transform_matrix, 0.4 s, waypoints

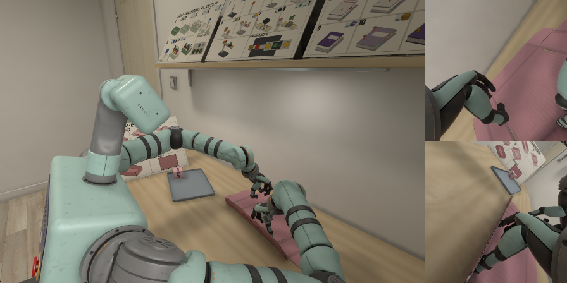R 555 -56 782, 0 -2 -100, 8 100 -2, 60, tips 13 -10 104, 13 89 104, 5 36 63. L 639 35 823, -7 2 -100, -99 11 7, 18, tips 13 -18 91, 14 -61 91, 5 -36 63. Base. Camera 74 -505 1314, 51 79 -32, 84 -55 -2
right matrix: -0.997 0.078 0.003 0.555 0.078 0.997 -0.023 -0.056 -0.005 -0.023 -1.000 0.782; gripper: 0.060; thumb: 0.013 -0.010 0.104; index: 0.013 0.089 0.104; middle: 0.005 0.036 0.063
left matrix: -0.115 -0.991 -0.070 0.639 -0.993 0.114 0.016 0.035 -0.007 0.071 -0.997 0.823; gripper: 0.018; thumb: 0.013 -0.018 0.091; index: 0.014 -0.061 0.091; middle: 0.005 -0.036 0.063
base: 0.000 0.000 0.000

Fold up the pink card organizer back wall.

right matrix: -0.997 0.076 -0.005 0.612 0.076 0.997 -0.022 -0.061 0.004 -0.022 -1.000 0.776; thumb: 0.013 -0.009 0.104; index: 0.013 0.090 0.104
left matrix: -0.145 -0.973 -0.179 0.719 -0.989 0.142 0.026 0.022 0.000 0.181 -0.984 0.798
